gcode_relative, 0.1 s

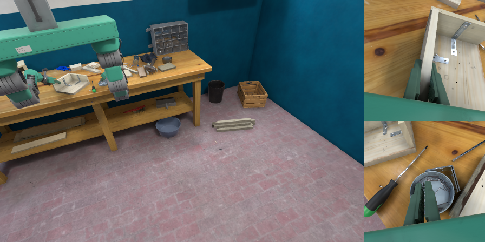R 610 -207 841, 59 49 -64, 65 -76 0, 5. L 749 118 860, 50 -58 -64, -76 -65 0, 14. Base. Camera -1108 -61 1604, 68 -37 -64, -51 -86 -5

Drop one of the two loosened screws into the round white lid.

T1 G91 G1 X0.5 Y-0.1 Z-8.0 A0.0 B0.0 C0.0 S2.2
T2 G91 G1 X0.0 Y0.0 Z0.0 A0.0 B0.0 C0.0 S0.0
